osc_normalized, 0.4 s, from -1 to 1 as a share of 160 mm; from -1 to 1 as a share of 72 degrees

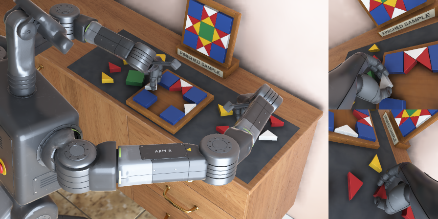R 658 -196 21, 0 0 -100, 47 88 0, 25, tips 15 26 124, 24 64 125, 6 67 125, -10 41 64, -21 39 58. L 539 103 42, 0 0 -100, -77 -64 0, 25, tips 15 -27 124, 24 -66 126, 6 -67 126, -10 -42 58, -22 -41 52. Camera -265 -959 1292, 43 54 -72, 78 -63 0

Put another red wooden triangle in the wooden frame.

[0.004, 0.001, 0.042, 0.000, 0.000, 0.000, 0.80, -0.004, -0.002, 0.001, -0.003, -0.010, 0.002, 0.000, -0.016, 0.000, 0.002, 0.000, -0.011, -0.003, -0.002, -0.019, 0.001, 0.016, -0.005, -0.001, 0.000, 0.055, 0.79, -0.001, 0.026, 0.008, 0.000, 0.000, 0.000, -0.001, -0.020, 0.009, 0.000, 0.000, 0.000, 0.000, 0.000, 0.000]
